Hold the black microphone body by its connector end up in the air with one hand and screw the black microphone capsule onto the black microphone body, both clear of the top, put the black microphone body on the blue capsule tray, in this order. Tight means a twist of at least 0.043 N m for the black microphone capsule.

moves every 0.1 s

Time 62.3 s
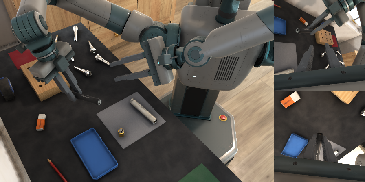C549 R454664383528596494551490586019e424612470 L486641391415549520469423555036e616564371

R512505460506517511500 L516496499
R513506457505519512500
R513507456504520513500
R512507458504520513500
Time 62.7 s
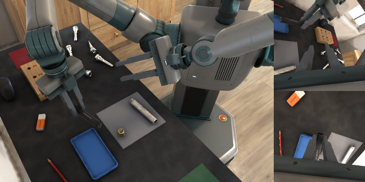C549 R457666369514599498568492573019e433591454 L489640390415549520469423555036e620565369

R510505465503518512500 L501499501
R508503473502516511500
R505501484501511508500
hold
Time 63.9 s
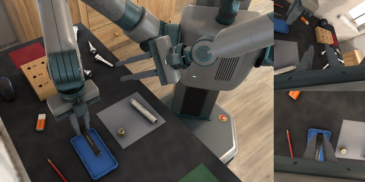C549 R461671356500600500582500557019e444578436 L489640390415549520469423555036e620565369

R511531486
R508527491
R505519496
R502512499
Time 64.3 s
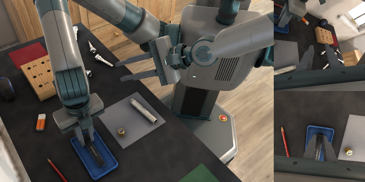C549 R463682352500600500583500556019e445579428 L489640390415549520469423555036e620565369

R502506500
hold
hold
hold
R501499501500500500516
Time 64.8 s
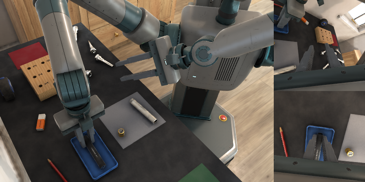C549 R463683352500600500583500556019e445579427 L489640390415549520469423555036e620565369

hold
hold
hold
R500498500
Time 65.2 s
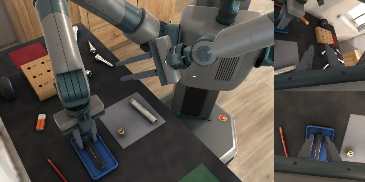C549 R464683352500600500583500556035e444579427 L489640390415549520469423555036e620565369

R500492500
R501484501
R501470501
R501459501
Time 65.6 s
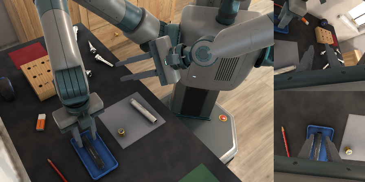C549 R463679352500600500583500556035e445578429 L489640390415549520469423555036e620565369

R501452501
R501451501
R501458501
R501467501
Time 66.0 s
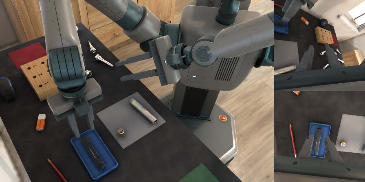C549 R463664352500600500583500556035e448575434 L489640390415549520469423555036e620565369

R501480501
R501489501
hold
hold
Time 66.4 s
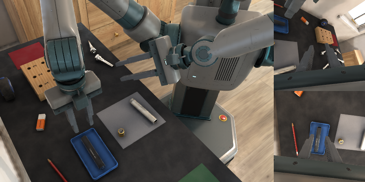C549 R463659352500600500583500556035e449573435 L489640390415549520469423555036e620565369

hold
hold
hold
hold
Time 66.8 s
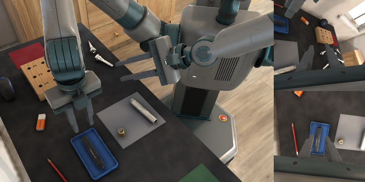C549 R463659352500600500583500556035e449573435 L489640390415549520469423555036e620565369

hold
hold
hold
hold
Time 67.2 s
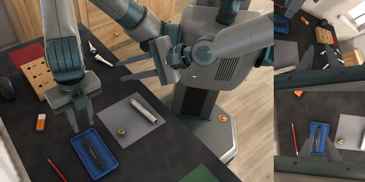C549 R463659352500600500583500556035e449573435 L489640390415549520469423555036e620565369

done
